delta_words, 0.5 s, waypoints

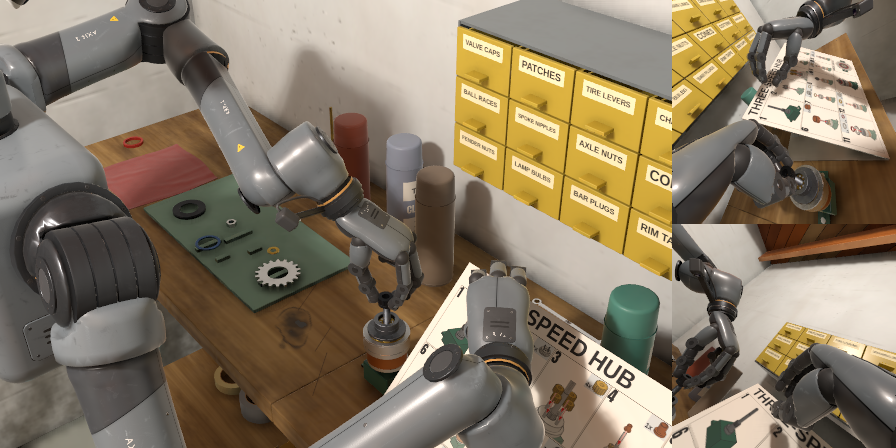R 150 649 815, 16 56 81, 8 -83 55, 12, tips 17 32 124, 25 61 124, 6 61 124, -14 61 121. L 31 720 929, 1 100 0, -95 1 32, 13, tips 17 -32 124, 25 -61 125, 6 -60 124, -14 -43 56. Base. Camera 1780, -3 54 84, 100 5 0

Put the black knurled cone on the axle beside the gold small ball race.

R right 0t500500500i500500500m500499500r500500500 L left 1 down 4 close 12t501489497i500505499m500503499r500500500 B500500500
